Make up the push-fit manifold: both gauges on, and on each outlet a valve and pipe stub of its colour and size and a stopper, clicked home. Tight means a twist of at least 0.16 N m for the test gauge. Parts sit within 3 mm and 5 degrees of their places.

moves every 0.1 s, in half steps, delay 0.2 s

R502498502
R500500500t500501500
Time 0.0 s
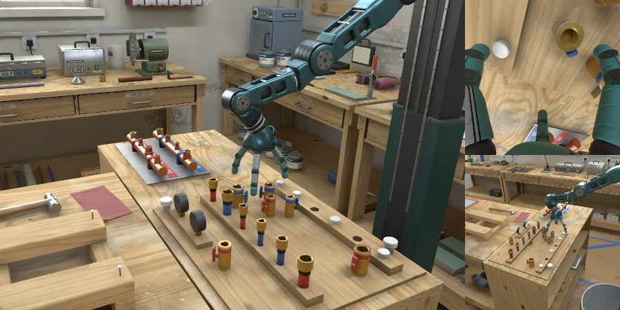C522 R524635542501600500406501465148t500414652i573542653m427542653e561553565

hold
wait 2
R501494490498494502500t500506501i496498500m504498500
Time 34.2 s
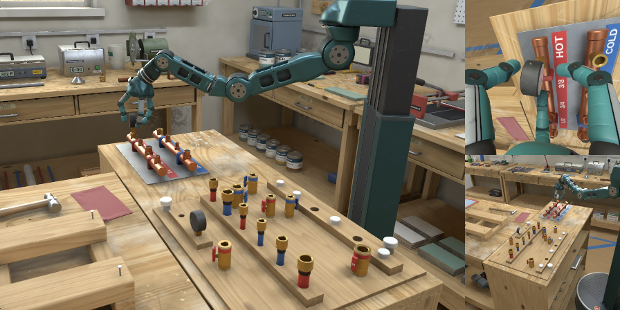C522 R421624629484599496597515482054t500456653i527516652m473515652e510590627

Ri496498500m504498500
Ri496498500m504498500
Ri496498500m504497500
Ri496498500m502499500
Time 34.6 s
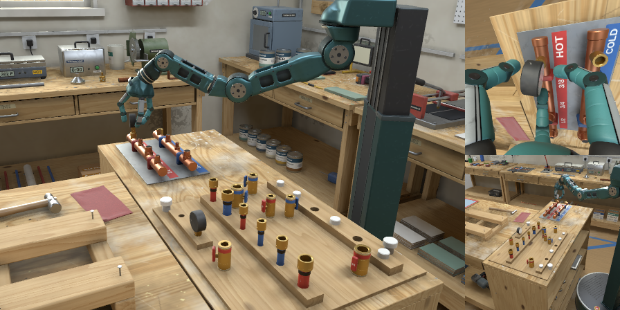C522 R421624629484599496597515482048t500456653i523513652m478513653e510590627

Ri496498500m500500499
Ri496498500m499500500
R500500500500502502500i496498500
R500500498500512502500i496497500
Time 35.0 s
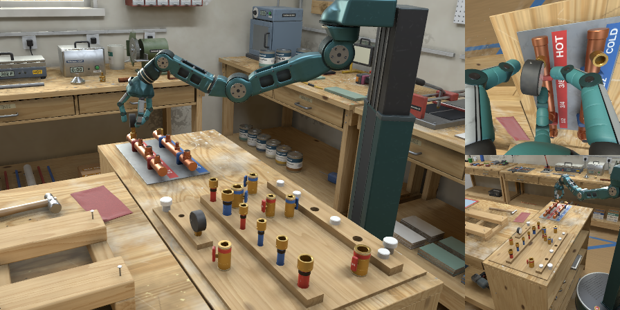C522 R421624629484599495597515482044t500456653i518511652m479512653e510590627

R499500496500524500500i496497500
R499500494500532500500i496497500
R497500494500534500500i495497500
R497500494500534500500i495497500
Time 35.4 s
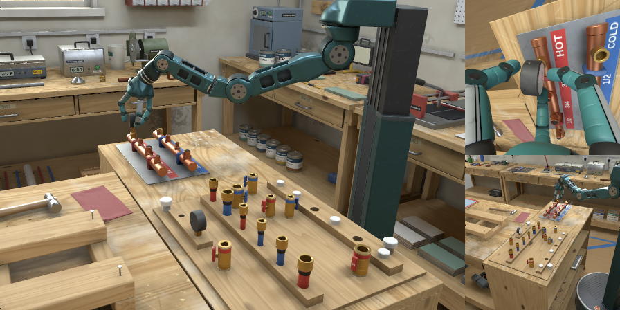C522 R420624629483598497595516471041t500456653i514508653m478513653e510591625

R497500496500534500500i495497500
R499500496500534500500i495497500
R497500494500532500500i497498500
R497498494500532500500t500507499i493496495m509495496
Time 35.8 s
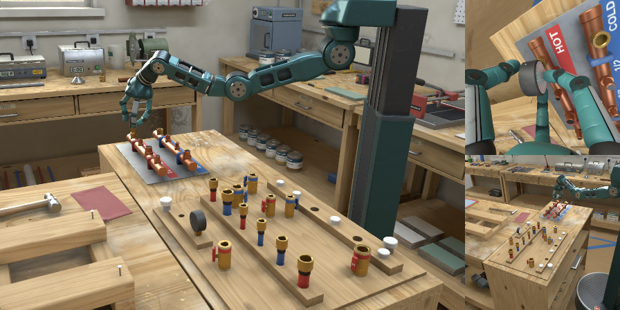C522 R420624628482598501585516449037t500456653i509505653m478513653e509588622

R497500494500530500500t500516496i482490487m519489490
R497500496500520500500t500524493i473485478m527484483
Rt500524492i472484476m526485483
Rt500521493i472484476m525486484
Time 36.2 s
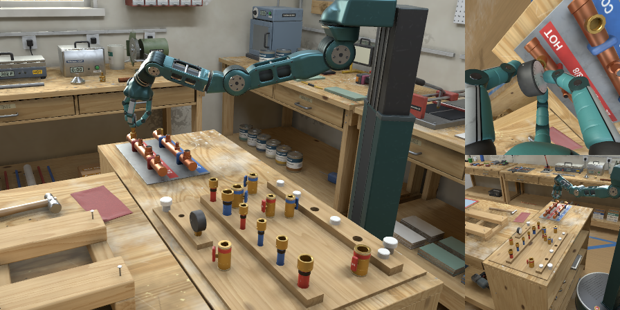C522 R420624627483598505572515432030t500460652i508504652m483510651e507582618

hold
Ri472484477m524487484
Rm524487485
Rt500519494m525487485
R500494502i473485478m525487485
Ri473485478m525488485
Ri472484477m525488484
Ri472485477m525488484
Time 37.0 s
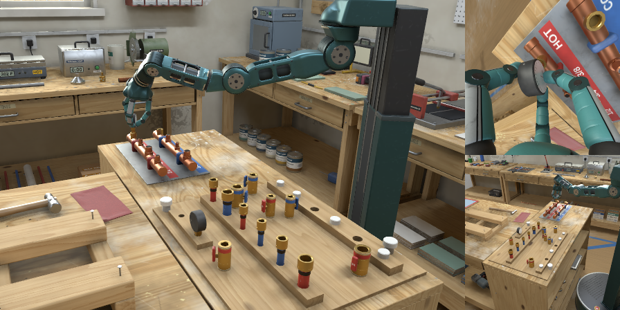C522 R420624627484599505571515431027t500463651i507504652m484509651e507580618

Rm525488484
R502494502500496502500t500510497i485492490m514494493
R503494504500484502500t500499500i499500500m501500500
R503494504500482500500i501500500m499500500
Rt500498500i501501500m499501500
Rt500497500i501501499m499501499
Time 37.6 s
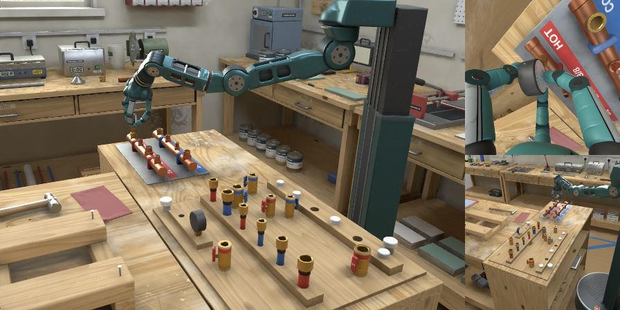C522 R420624627483599504574515435028t500463651i508505652m483510651e507583618

Rt500497500i502501499m499500499
Rt500491501i511506500m489506500
R502500500500498500500t500487501i519511501m481511500
Rt500490501i522513501
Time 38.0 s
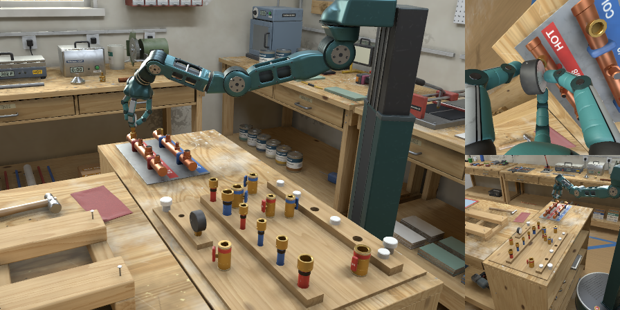C522 R420623628483599504577515438034t500460651i510506652m480512652e507583619

R502502500500500500500t500496500i519511500m491505500
R500502502500494502500t500501500
R503502506500482502500t500503500
R505502509499472504500t500504500
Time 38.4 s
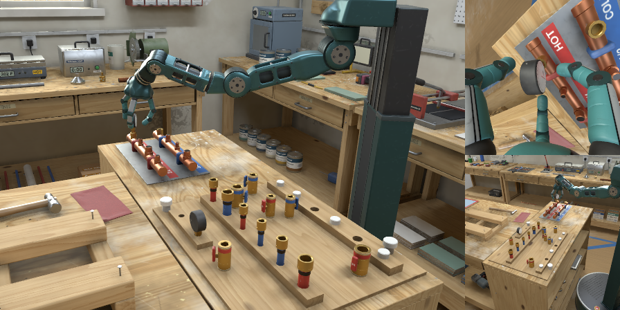C522 R420623628483598504578516439070t500448652i531518653m463522652e508584619

R505502509499468504500t500505500
R503502508499468506500t500505500
R500500502499468506500t500505500
R500500500499468504500
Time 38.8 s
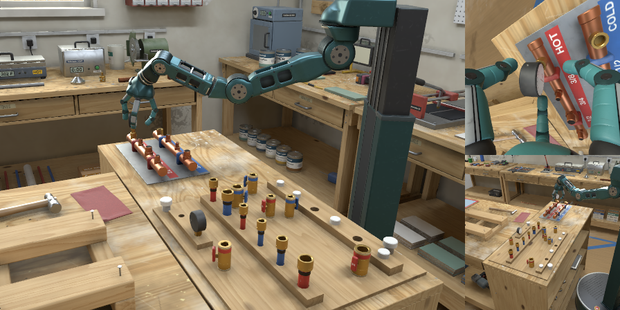C522 R421624629480598500586517452072t500452652i536521652m463521652e510591622

R500498500499468504500
R500500502499476504500t500501500
R500500502500488502500
hold
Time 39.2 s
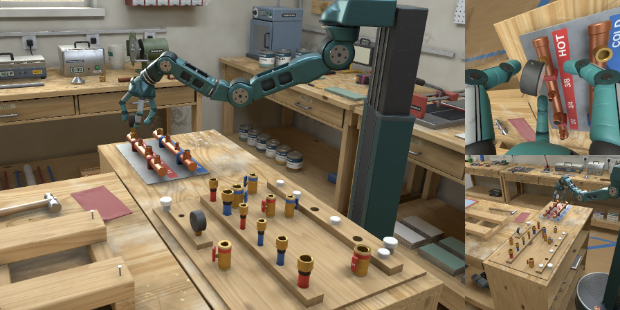C522 R421623629477597495594520473069t500457652i536521652m463521652e512595626

hold
hold
hold
R500500500
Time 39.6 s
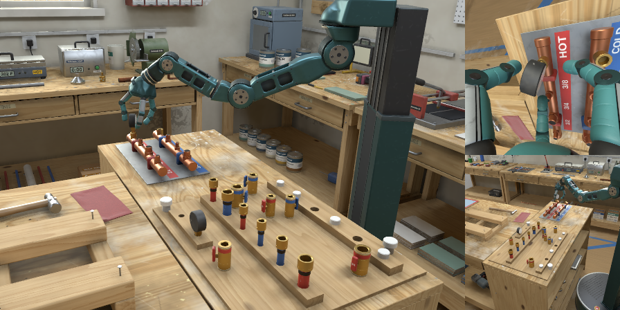C522 R421624629477597494595521479068t500457652i536521652m463521652e512596627

R500502500
R500504498
hold
hold
hold
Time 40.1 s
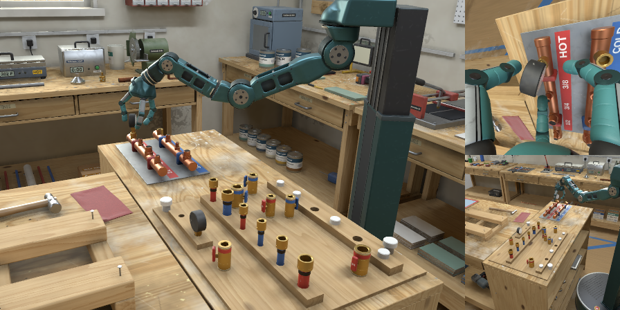C522 R420624629477597494595521478068t500457652i536521652m463521652e512596627

Rt500505500i496498500m504498500
hold
Rt500505500i496498500
Rt500505500i496498500m504498500
Rt500505500i496498500m504498500
Rt500505500i496498500
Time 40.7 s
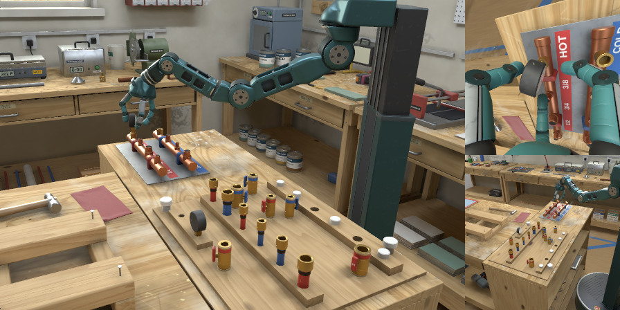C522 R420624629477597494595521478060t500462652i533519652m466520652e512596627

Rt500505500i496498500m504498500
Rt500505500i496498500m504498500
Rt500499500i496498500
Rt500499500i496498500m503498500
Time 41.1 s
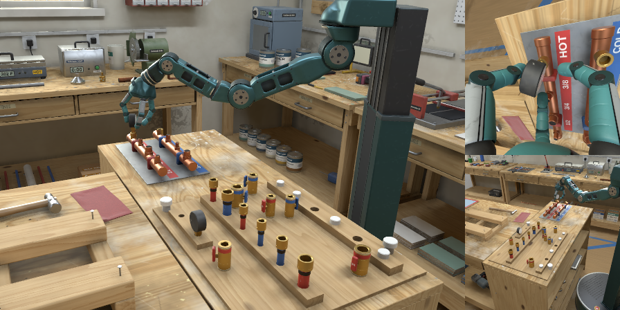C522 R420624629477597494595521478051t500467652i529517652m470517652e512596627

Ri496498500m503498500
Ri496498500m503498501
Ri496498500m503498500
Ri496498500m504498500
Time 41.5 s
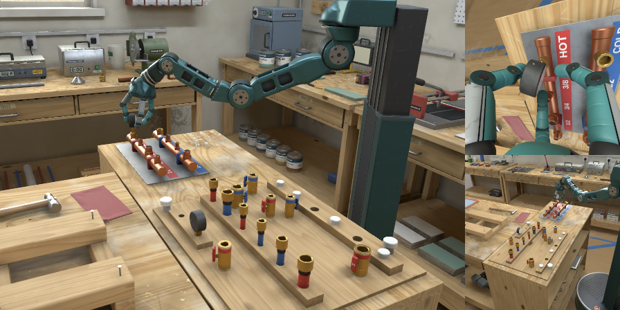C522 R420624629477597494595521478045t500467653i525514652m474515652e512596627

Ri496498500m505497500
Ri496498500
Ri496498500m504498500
Ri496498500m501500500
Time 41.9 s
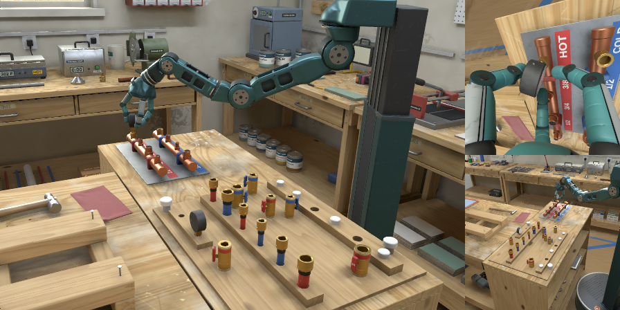C522 R420624629477597494595521478038t500467653i520512652m478513652e512596627

Ri496498500
Ri496498500
Ri496498500
Ri496497500
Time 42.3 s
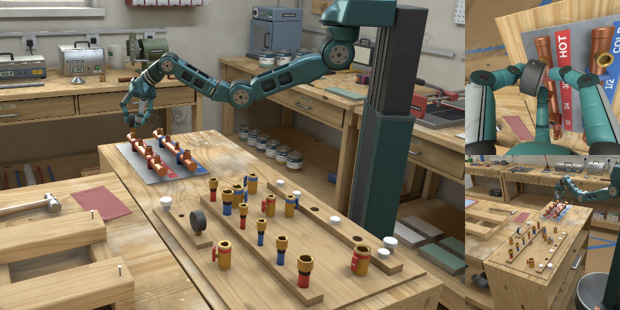C522 R421624629477597494595521478034t500467653i516509652m479512653e512596627

Ri496497500
Ri496497500
Ri495497500
Ri495497500
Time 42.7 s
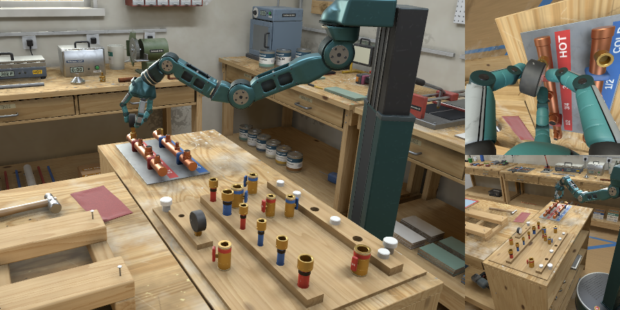C522 R421624629477597494595521478030t500467653i512507653m479512653e512596627

Ri495497500
Rt500505499i495497497m506496498
Rt500515495i485491489m517490491
Rt500523490i476486479m527485483
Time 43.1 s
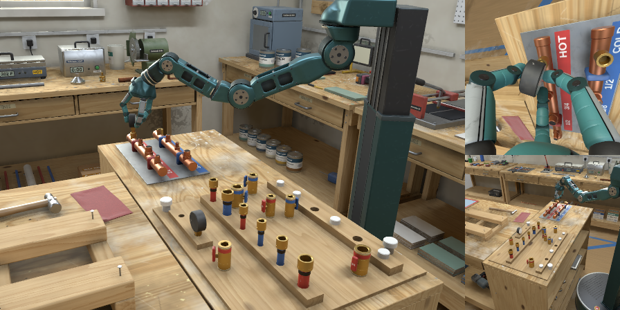C522 R421624629477597494595521478027t500467653i507504654m479512653e512596627

Rt500525489i474485477m527484482
Rt500526489i474484478m522487486
hold
Ri474484478
R498498500498508502500t500525489i474484477
R497498496498522502500i474484477m521487486
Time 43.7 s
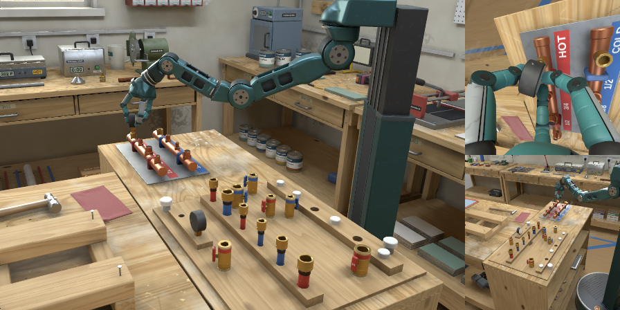C522 R421624629478597494595521479019t500469652i505503652m486508650e512596627

R497498494500534502500i475483477
R497498494500540502500i475483478m521487486
R495498495500540502500i475483478m520488487
R495496495500540502500i475483478m520488487
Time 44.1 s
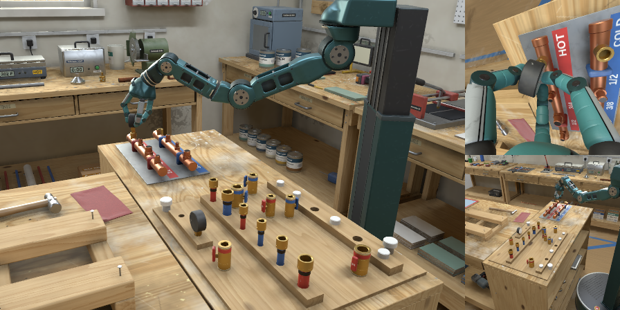C522 R421624629477597496592521467019t500469652i505503651m486508650e512595625

R495496497500532502500i476483478m520488487
R496496499500518502500i476483478m519488487
Ri478483480m518488488
Ri479483480m517489488
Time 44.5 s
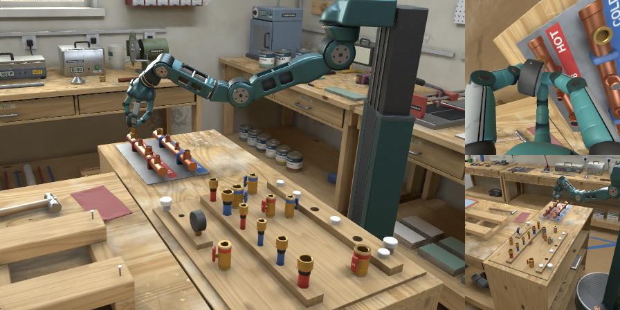C522 R421624628477597502581521446018t500467652i504502651m487507650e511593620

Ri479483480m517489488
R497496505498498502500t500514495i489491491m509494495
R497496505498488502500t500499500i499500500m501500500
R497496507498484502500i501500500m499501500
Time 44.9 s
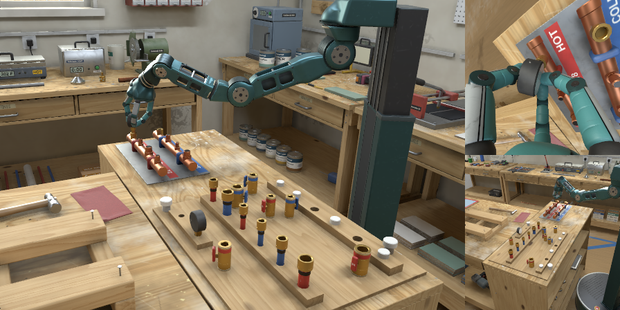C522 R421624627477597503581521445018t500467652i504502651m488507650e511592620

Rt500498500i502501500m498501500
R497498505500498502500t500498500i502501500m498501500
Rt500497500i503501500m498501500
R498492500t500492500i513508501m487507501
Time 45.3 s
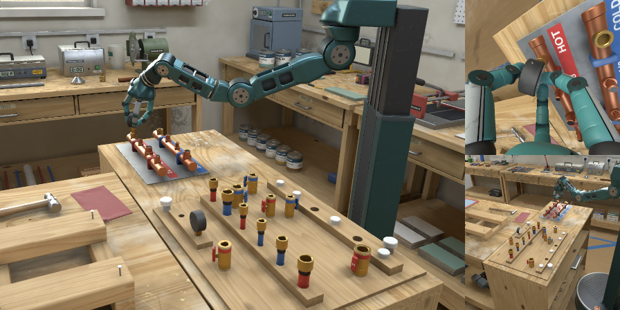C522 R421624628477597500585520452022t500465653i505503651m486508651e511594622

R498478500t500487500i526515500m478512501
R498460500t500484500i532518500m471517500
R500446502t500490500i523513501
R503442522502502500500t500497500m493504500
